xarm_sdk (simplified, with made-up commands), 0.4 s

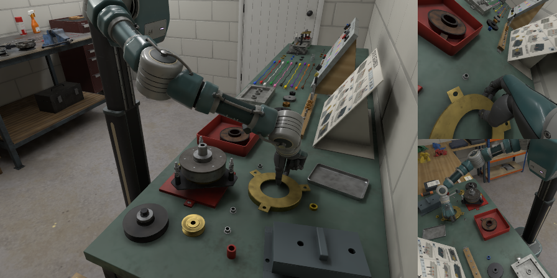R 625 -169 15, -2 -9 -100, 11 99 -9, 24, tips 15 23 124, 23 62 125, 8 62 124, -10 42 57, -22 42 51. Base. Camera 713 -849 534, -37 78 -51, 91 42 -2
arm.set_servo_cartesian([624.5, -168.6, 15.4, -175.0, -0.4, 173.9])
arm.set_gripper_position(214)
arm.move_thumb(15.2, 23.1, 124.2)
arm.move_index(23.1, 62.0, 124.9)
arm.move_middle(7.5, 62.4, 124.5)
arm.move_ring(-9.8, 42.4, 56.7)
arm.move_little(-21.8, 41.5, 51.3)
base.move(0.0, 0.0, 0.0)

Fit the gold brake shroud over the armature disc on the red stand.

arm.set_servo_cartesian([631.2, -169.6, 47.6, -173.9, -0.4, 168.7])
arm.set_gripper_position(85)
arm.move_thumb(19.3, 62.7, 107.2)
arm.move_index(20.6, 42.7, 117.2)
arm.move_middle(5.5, 44.5, 115.5)
arm.move_ring(-9.8, 42.6, 56.5)
arm.move_little(-21.6, 41.4, 50.7)
base.move(-0.2, 0.0, 0.0)
